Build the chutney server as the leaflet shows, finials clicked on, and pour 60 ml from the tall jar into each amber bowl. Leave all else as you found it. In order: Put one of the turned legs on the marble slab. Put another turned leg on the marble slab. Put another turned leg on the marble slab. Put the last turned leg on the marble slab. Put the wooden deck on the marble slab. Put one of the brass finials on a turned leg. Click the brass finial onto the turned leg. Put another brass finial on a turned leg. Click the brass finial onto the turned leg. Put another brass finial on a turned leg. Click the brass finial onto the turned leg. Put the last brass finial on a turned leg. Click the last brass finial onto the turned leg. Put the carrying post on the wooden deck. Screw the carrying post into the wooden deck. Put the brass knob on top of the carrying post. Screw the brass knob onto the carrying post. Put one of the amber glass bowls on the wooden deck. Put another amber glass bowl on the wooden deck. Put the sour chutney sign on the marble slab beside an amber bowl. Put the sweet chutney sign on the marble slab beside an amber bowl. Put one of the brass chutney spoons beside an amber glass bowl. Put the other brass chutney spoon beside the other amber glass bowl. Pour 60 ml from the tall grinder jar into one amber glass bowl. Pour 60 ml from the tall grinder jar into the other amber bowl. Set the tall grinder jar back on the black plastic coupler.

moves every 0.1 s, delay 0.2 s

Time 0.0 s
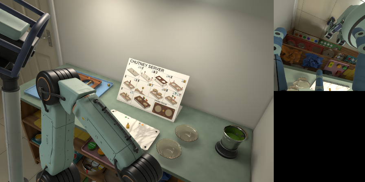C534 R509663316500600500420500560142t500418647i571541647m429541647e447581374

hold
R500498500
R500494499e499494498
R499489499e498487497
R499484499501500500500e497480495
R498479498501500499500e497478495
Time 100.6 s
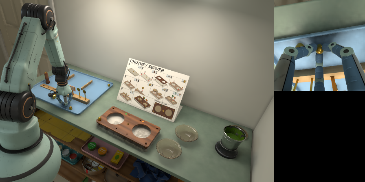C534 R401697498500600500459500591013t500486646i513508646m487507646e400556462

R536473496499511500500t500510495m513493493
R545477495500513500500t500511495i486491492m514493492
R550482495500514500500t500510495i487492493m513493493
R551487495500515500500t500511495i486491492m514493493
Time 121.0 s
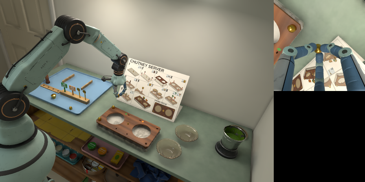C534 R485680501500600500535500594012t500484646i509506645m487508646e435564454

R525498454499510500500
R524498454499510500500i490493493m515485488
R524499454500510500500
R525499454500510499500
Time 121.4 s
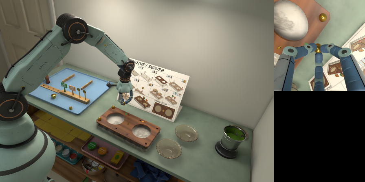C534 R495679481499600500549500587010t500485646i508506644m487506646e440560445

R525500454499510499500i491492494
R524500455499510500500
R525501454499511500500
R525501454500510500500
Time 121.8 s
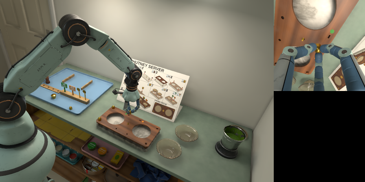C534 R505679460500600500561500579010t500485646i508505644m487506646e445559435

R525501453500510500500t499515492i492493494
R524502454499510500500
R524503454499510500500
R524504457500509499500t499515492i493492495
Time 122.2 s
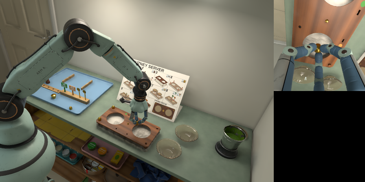C534 R517679437499600500574501567010t500485646i508505644m487506646e451561426

R522505459500507499500
R518505465499504500500
R513506476499502500500
R507505488
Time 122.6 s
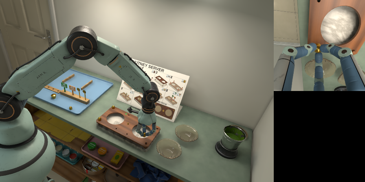C534 R524681422499600500580501561010t500484646i508505645m487506645e457565417

Rt499516492i494493496
R500500499
hold
R500500500500501500500
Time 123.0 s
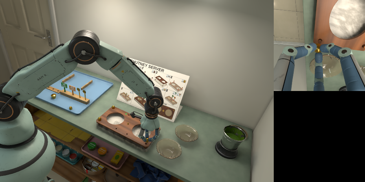C534 R526683419500600500580501560010t500485646i509505645m487506645e458566415

hold
hold
R500501501501500498500t499516492i494493496
R499502501503500496500t499516491i495493496
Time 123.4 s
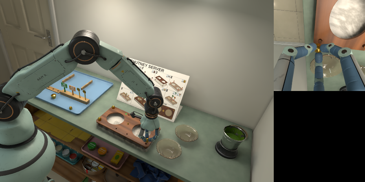C534 R526683419500600500580501559010t500485646i509505645m487506645e458566415

R498503501504500494500t499516491
R497505502505500492500t499516491
R497505502505500492500t499516491
R497504502504500493500t499516491
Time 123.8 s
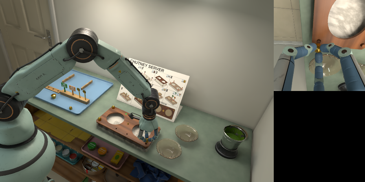C534 R525685420510599506580489559010t500485646i509505645m487506645e456563414

R498505501504500494500t499516491
R499505500t499516491i496493496
R500505500t499516492i496493497
R500505500t499516492
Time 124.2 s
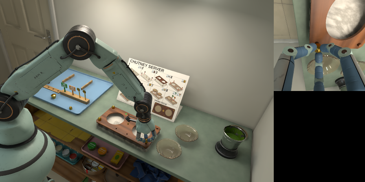C534 R525686420517598510579481558010t500485646i509505645m487506645e455562414

R500506500t499516492
R500506500t499516491
R500504500t499517491
R500500500t499517491
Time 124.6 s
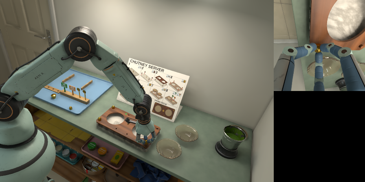C534 R525689420517598510579481558010t500484646i510505645m488506645e456563414

Rt499517491
Rt499517491
Rt499517491m514485489
Rt499517491
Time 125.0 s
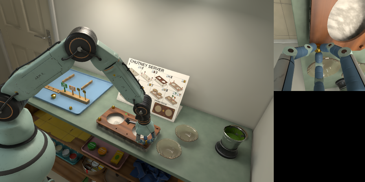C534 R525689420517598510579481558010t500485646i510505645m488506645e456563414

Rt499517491i496493497
Rt499516492i496494497m515487490
Rt499508497i498497499m507493496
Rt500499500i500501500m499500500
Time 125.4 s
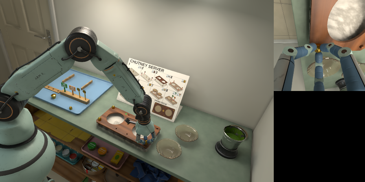C534 R525689420517598510579481558010t500485646i510504645m488506645e456563414

Rt500498500i502501500m498501500
Rt500497500i503502500m497501500
Rt500498499
R500500500500500499500
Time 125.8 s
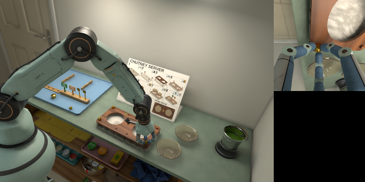C534 R525689420517598510579481558016t500481647i511506645m485507645e456563414

Rt500501500
Rt500501500i504502500m499501500
R500497500t500500501i504503501m499502501
R500492500t500499500
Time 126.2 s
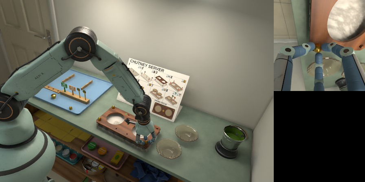C534 R525689420518598510579480558018t500481646i513507646m484507646e456563414

R500492500
Rm499501500
Ri501501500m499501500
hold
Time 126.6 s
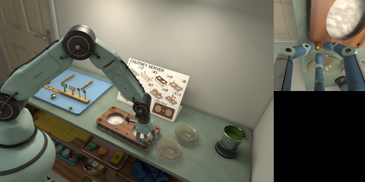C534 R525686420517598510579480558022t500480646i516509646m484509646e455561414

Ri499500500m501500500
Rt500504500i496498500m504498500
R500501500
R500502500t500504500i496498500m504498500
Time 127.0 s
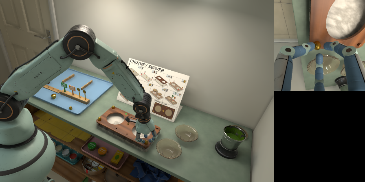C534 R525686420517598510579480558021t500481646i516509646m484509646e455561414

R500502500t500504500i496497500m504498500
R500502500t500504500i496497500m504498500
Rt500504500i496497500m504498500
R500504500t500499500i496498500m504498500
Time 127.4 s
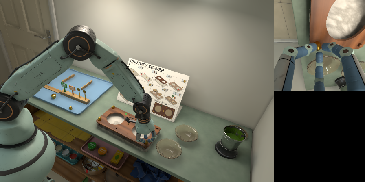C534 R525687420517598510579480558011t500486646i511506647m488507647e455562414

R500508500i496498500m504497500
R500511501i495498500m500499500
R500515501t500505498i493496496m507495496
R500518501
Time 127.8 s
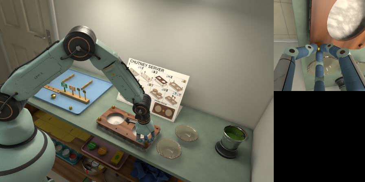C534 R525688420518598510579480558007t500487645i508504647m490506647e456562414

R500520500
R500520501
hold
R501515502
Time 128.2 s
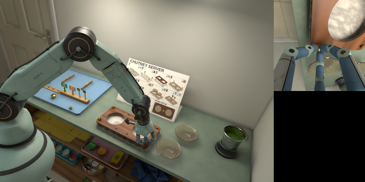C534 R525689420519598510579479558007t500489644i508506646m490508646e456563414

R501508502
R501502502
R501497501
R500496501
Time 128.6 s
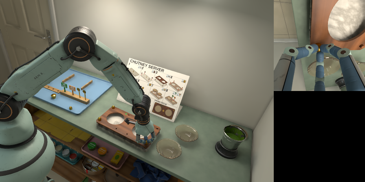C534 R525688420518598510579480558006t500488645i508505646m490507646e456562414

Ri495497497m507496496
Rm506498497
Ri496498498m506497497
hold
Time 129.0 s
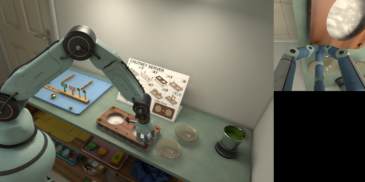C534 R525687420518598510579480558001t500489645i505503645m492504646e455562414

R500496500t500501500i498499499m504498498
R500490500t500496500i505503500m498502499
R495487503500499500500t500490502i512507502m491506501
R486488508500497501500t500490502i513508502m489507501
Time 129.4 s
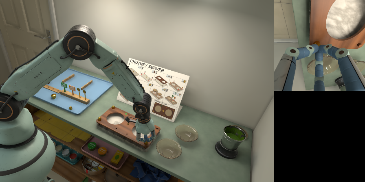C534 R525684420518598510579480558004t500488645i507503645m492505645e454561414

R474491515500493501500
R463494522499489501500
R456496525499486502500
R453498527498483502500
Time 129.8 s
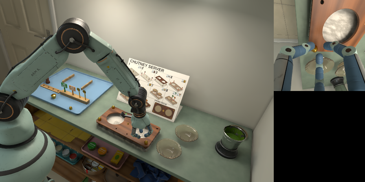C534 R512681428515598511571481568026t500479647i518510647m482511646e447554416

R454499527498482502500
R454500527498482502500
R454501527498482502500
R453502527498481503500
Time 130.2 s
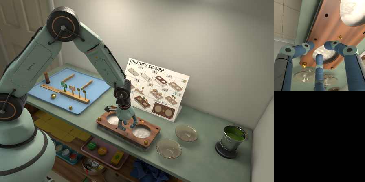C534 R495680439511599511554485583027t500479647i519510647m481511647e438548422

R453502527498481502500
R454502527498482502500
R453502527498482502500
R453502527498482501500
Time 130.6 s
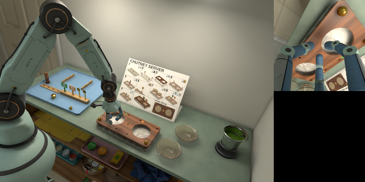C534 R472681453504599509526490596027t500479647i519510647m481511647e430544429

R454503527498481501500
R454504527498481501500
R454504528498482501500
R453504527498482501500
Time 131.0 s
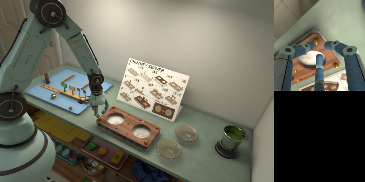C534 R452683465502600507498493600027t500479647i519510647m481511647e421543436

R453505527498482501500
R453506527498482501500
R453507527498482501500
R453508527498481500500
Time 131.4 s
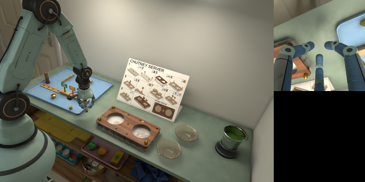C534 R434685475500600504475497597027t500479647i519510647m481511647e412543444

R456509526498484500500
R459510525499487500500
R467512519499491500500
R478512512500495500500
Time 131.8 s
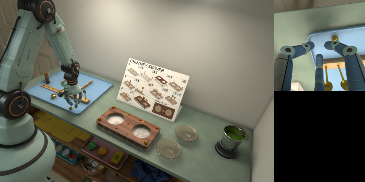C534 R415689487500600500452500588027t500479647i519510647m481511647e404546454

R489508506500497501500
R496504502
hold
hold
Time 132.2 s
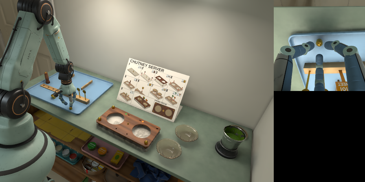C534 R409692491500600499447501585027t500479647i519510647m481511647e401549459

R501500500
R502504501501501500500
R502510501
R501514500
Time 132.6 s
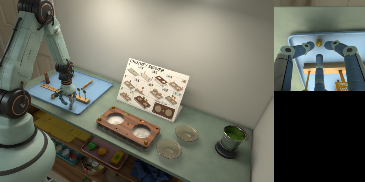C534 R410693491500600500448500585027t500479647i519510647m481511647e401550459

R501514500
R500513500
R500510500
R500505500
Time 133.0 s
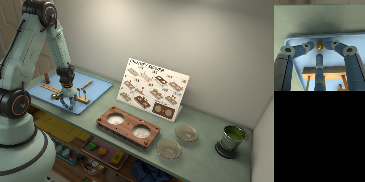C534 R410699491500600500448500585027t500479647i519510647m481511647e403554463

R500502500
hold
hold
Rt500506500i495497500m504497500
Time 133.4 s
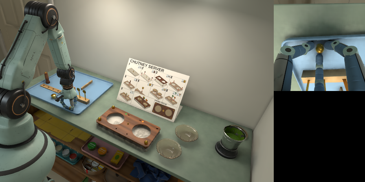C534 R410700491500600500448500585027t500479647i519510647m481511647e403555464

hold
Rt500506500i495497500m504497500
Rt500506500i495497500m505498500
Rt500501499i499500499m505498500
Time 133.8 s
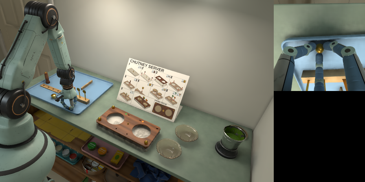C534 R410700491500600500448500585017t500484647i515509647m485508647e403555464

Rm505498500
Rt500507496i491494495m507496496
Rt500513494i484490491m512493492
R501499500t500514495i483490492m512493492
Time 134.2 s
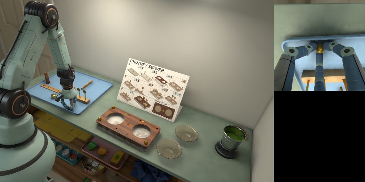C534 R410700491500600500448500585015t500485647i515509647m487507647e403555464

R503492499500501500500
R509484497500502500500t500512495i485491492
R523481493500504500500i485490491
R537480489500506500500
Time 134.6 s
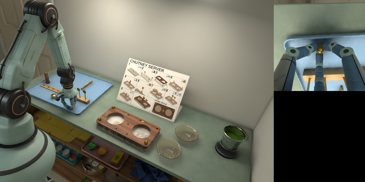C534 R412697490500600500449500586013t500487647i514509647m487507646e404552462

R545483487500509500500
R548487486500511500500t500512494i484489491m513492492
R549489485499512499500t500514492i483488489m515491490
R550490485499513499500t500515492i481487488m517490489
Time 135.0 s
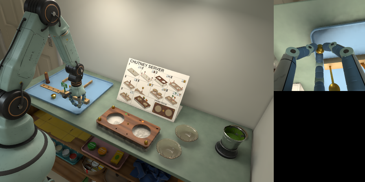C534 R432689484499600501463499593013t500487647i513509647m487507646e412548452

R551491485500513499500t500516492i480487487m518490489
R551493485500513500500
R552494485500513500500
R551494485499512499500
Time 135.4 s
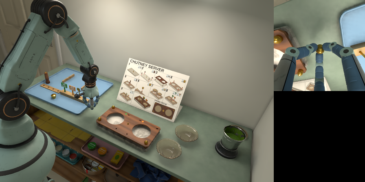C534 R454685477499600501482499598013t500487647i513508647m488507646e421548446

R550495485499512499500t500514492i482488488m516491490
R551495485500513499500t500515492i480486487m518490489
R551496485500513499500t500513493i483488489m515491491
R551496485500513499500t500512494i485489491m513492492
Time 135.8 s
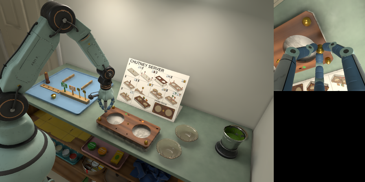C534 R473683470500600501498499600013t500487647i513508647m488507646e431551441

R551496485500513500500t500511494i485490491m512493493
R551496485500513500500
R551498484499512499500
R551498485499512499500t500512494i485489491m514493492
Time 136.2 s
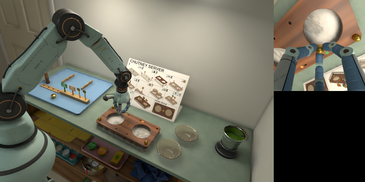C534 R495681463499600501517499598013t500487647i514508647m487507646e441556437

R551498485500513499500
R551499485500513499500t500511495m513493493
R551500485500512499500t500512494
R551500485500512499500t500514493i483488489m515491491
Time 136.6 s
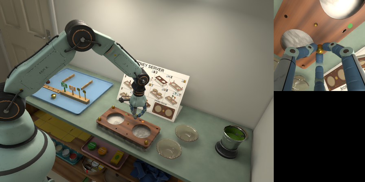C534 R517681456500600500536500593013t500487647i514508647m487507646e452566433

R549501485500510499500t500512494i484490490m513493492
R544503487500508500500t500511495i485490492m512493493
R532504491500505500500t500513494i484489490m514492492
R520505494500503499500t500511494i486490491m512493493
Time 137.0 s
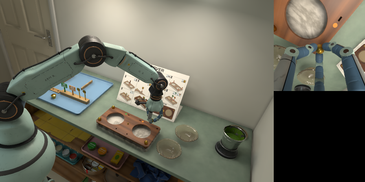C534 R538681449499600500549500587013t500486647i514508647m487507646e463580429

R510503497
hold
Rt500512495i486490492
hold
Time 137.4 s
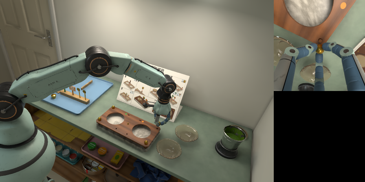C534 R544682447500600500552500586013t500486646i514508647m487507646e466586428

hold
R500502500
R499504501
R498506501
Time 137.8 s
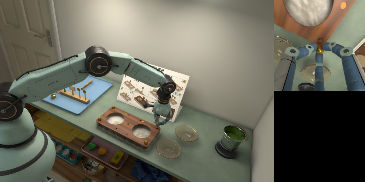C534 R544683447500600500552500586013t500486647i514508647m487507646e466586428

R498506501
R499505500
R499505500
R498506500
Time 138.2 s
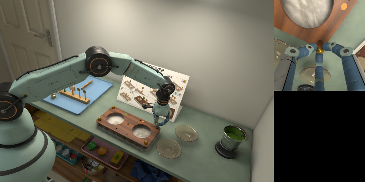C534 R543685448500600500552500586013t500486647i514508647m487507646e466586428

R499506501
R499506501
R500506500
R500505500
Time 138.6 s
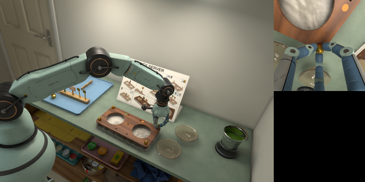C534 R542688448500600500552500586013t500486647i514508647m487507646e466587429

R500505500
R500506500t501513494i485489491m514493493
R500504500t501512494i486489491m513494493
Rt501512494
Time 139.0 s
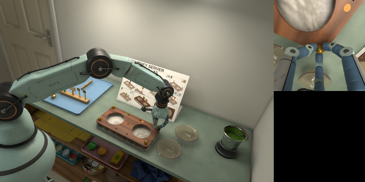C534 R542690448500600500552500586013t500486647i514508647m487507646e467588429

R500500500t501514493i483488489m515492491
Rt501514493
Rt501514493
Rt501514493
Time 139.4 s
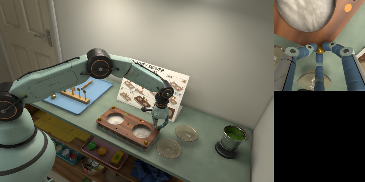C534 R542690448500600500552500586013t500487647i514508647m488507646e467588429

hold
hold
Rt500507497i491494495m508496496
Rt500501500i499500500m501500500
